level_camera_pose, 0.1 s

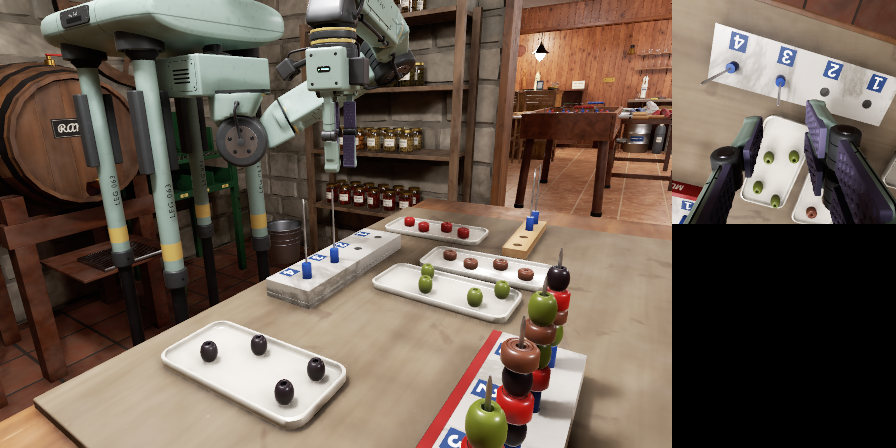R -1 86 622, 0 100 0, 33 0 95, 32. Base. Camera 291, -1 29 96, 100 3 0
R500521406500600500533500595032 B500500500

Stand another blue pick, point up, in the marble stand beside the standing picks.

R509514410500600500532500595032
